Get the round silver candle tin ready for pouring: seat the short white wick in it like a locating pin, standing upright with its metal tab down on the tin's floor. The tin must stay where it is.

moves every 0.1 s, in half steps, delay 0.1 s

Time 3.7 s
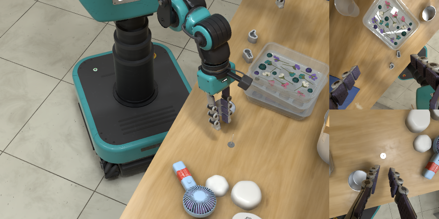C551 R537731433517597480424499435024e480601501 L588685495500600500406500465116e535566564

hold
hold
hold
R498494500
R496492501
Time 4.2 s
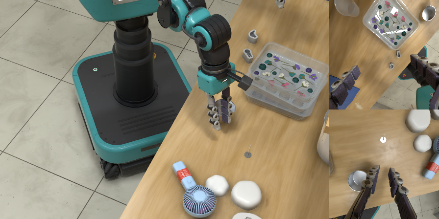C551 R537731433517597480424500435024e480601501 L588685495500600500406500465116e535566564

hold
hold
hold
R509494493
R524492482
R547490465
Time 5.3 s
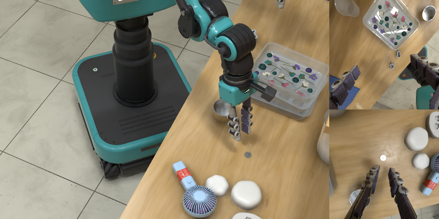C551 R552730422516597481424500435024e485613498 L588685495500600500406500465116e535566564

R520502483
hold
hold
hold
hold
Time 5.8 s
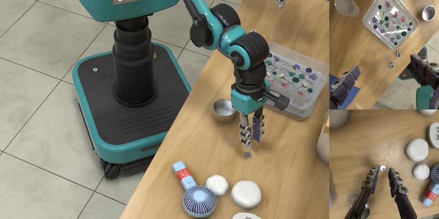C551 R556731418516597480424500435024e486616497 L588685495500600500406500465116e535566564

R498508500
R496520501
R496530501
R496532503
R496522503
R498510502
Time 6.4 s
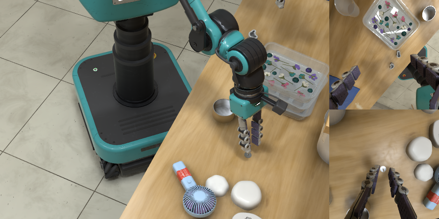C551 R555735418517597480424500435024e487619496 L588685495500600500406500465116e535566564

hold
R498498500
hold
R498496500500500500476
hold
hold
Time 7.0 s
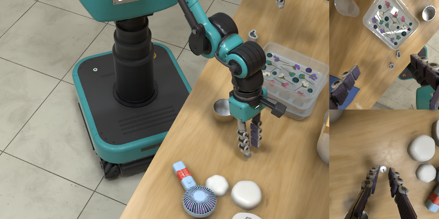C551 R555737419517597480424500435024e487620496 L588685495500600500406500465116e535566564

hold
hold
hold
R496488503
R496474503
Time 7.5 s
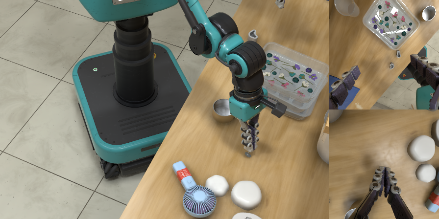C551 R555737419516597480424500435001e487620496 L588685495500600500406500465116e535566564

R495448507
R492422515
R482418541
R467438576
R455466606
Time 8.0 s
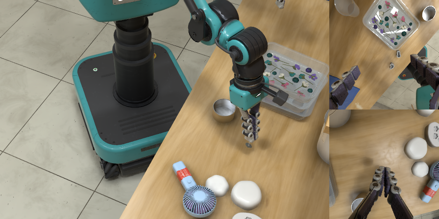C551 R554725422517597480424500435001e484606501 L588685495500600500406500465116e535566564

R449486619
R452498614
R456506601
R465512580
R474512558
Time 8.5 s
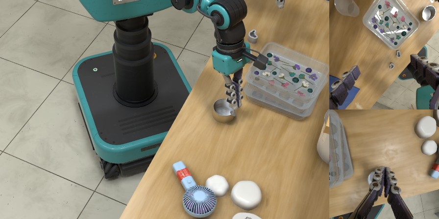C551 R545723443517596479424499435001e482595509 L588685495500600500406500465116e535566564

R483510537
R491504520502500500500
hold
hold
R498498500
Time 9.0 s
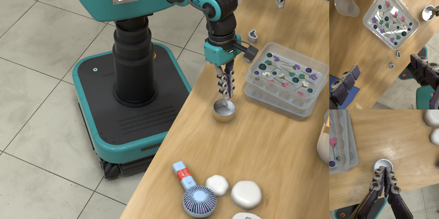C551 R542725451517597480424500435001e482593511 L588685495500600500406500465116e535566564

hold
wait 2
R496510501
R496524501
R496538501
R498544500
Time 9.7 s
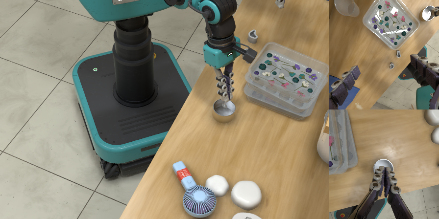C551 R542729451517597480424500435001e483596510 L588685495500600500406500465116e535566564

R498538500
R498528500
R496518503
R498510502
R498504502
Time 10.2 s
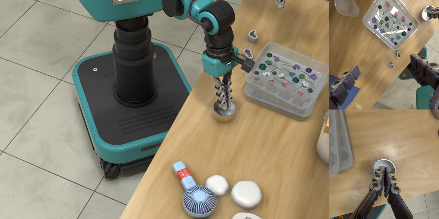C551 R541736451517597480424500435001e485600507 L588685495500600500406500465116e535566564

R498500500
hold
hold
R498498500500500500512
hold
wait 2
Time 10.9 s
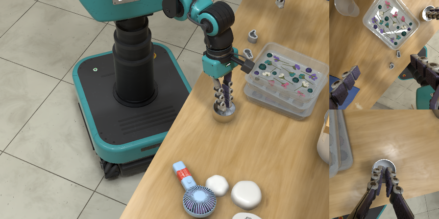C551 R542736451517597480424500435017e486601507 L588685495500600500406500465116e535566564

R498488502
R498474502
R496450503
R495424505
R488404512500500500532
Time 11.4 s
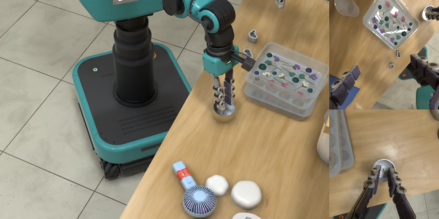C551 R542733451517597480424500435018e485598508 L588685495500600500406500465116e535566564

R475394526
R467400537
R462416544
R465436539
R470456533
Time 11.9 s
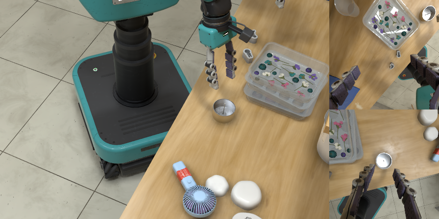C551 R537713456517597481424500435050e475583518 L588685495500600500406500465116e535566564

R481472521
hold
R495492505
hold
hold
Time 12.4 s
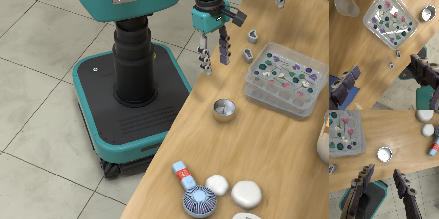C551 R533708461517597480424500435050e471578522 L588685495500600500406500465116e535566564

hold
hold
hold
hold
hold
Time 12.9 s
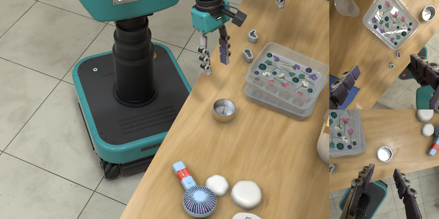C551 R533708461517597480424500435050e470578522 L588685495500600500406500465116e535566564

hold
hold
hold
hold
hold
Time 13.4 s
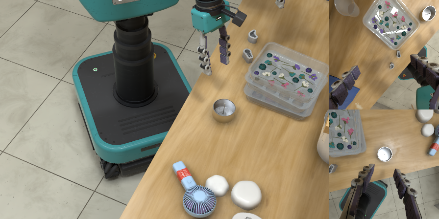C551 R533708461517597480424500435050e471578522 L588685495500600500406500465116e535566564

done
